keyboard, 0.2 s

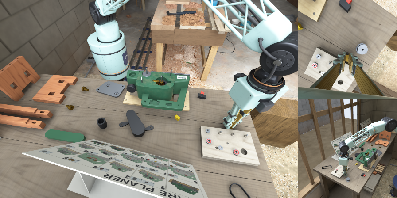R 330 550 308, 0 100 0, 98 0 22, 11. Camera 582, -3 77 64, 100 4 0

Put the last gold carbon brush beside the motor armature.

> a1 r12 x11
